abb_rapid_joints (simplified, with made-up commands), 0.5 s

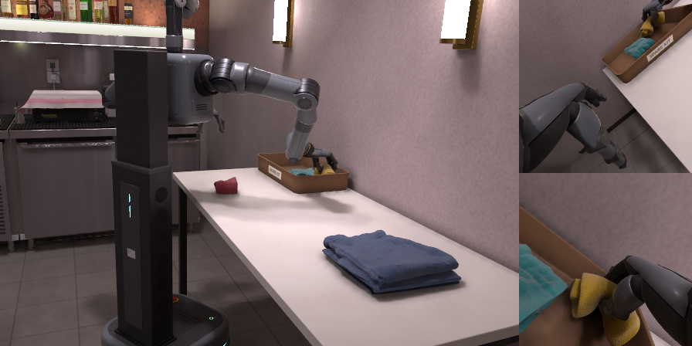R joints 55 70 -103 97 -4 -61 132, 612 -366 871, 34 -21 -92, 79 -47 40, 18, tips 12 31 122, 25 65 124, 6 67 124, -14 63 122. L joints 5 65 -18 131 55 -61 13, 493 224 988, 0 1 -100, -82 57 0, 96, tips 17 13 122, 29 -106 123, 6 -107 125, -18 -107 121. Torso joints 729. Base. Camera -1184 -1324 1367, 78 58 -25, 60 -80 4
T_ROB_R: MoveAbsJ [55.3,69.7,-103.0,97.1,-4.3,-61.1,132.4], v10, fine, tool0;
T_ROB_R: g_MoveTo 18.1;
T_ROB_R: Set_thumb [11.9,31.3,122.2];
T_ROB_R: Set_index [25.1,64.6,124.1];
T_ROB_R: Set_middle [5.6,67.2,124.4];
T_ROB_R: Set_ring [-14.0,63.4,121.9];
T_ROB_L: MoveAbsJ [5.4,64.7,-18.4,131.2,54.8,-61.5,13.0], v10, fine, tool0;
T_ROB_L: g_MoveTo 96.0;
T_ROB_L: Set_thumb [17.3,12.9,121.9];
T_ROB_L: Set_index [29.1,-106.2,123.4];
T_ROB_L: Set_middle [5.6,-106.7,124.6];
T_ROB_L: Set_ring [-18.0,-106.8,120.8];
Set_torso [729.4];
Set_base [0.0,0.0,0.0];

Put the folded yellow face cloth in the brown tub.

T_ROB_R: MoveAbsJ [52.9,69.0,-103.0,99.1,-5.4,-63.4,133.5], v80, fine, tool0;
T_ROB_R: g_MoveTo 3.7;
T_ROB_R: Set_thumb [18.5,48.0,117.3];
T_ROB_R: Set_index [24.1,54.5,120.9];
T_ROB_R: Set_middle [5.6,61.3,122.3];
T_ROB_R: Set_ring [-14.1,60.7,121.2];
T_ROB_L: Set_thumb [17.3,12.7,122.4];
T_ROB_L: Set_index [29.5,-106.1,123.5];
T_ROB_L: Set_middle [5.6,-106.4,124.5];
T_ROB_L: Set_ring [-17.8,-106.1,121.3];
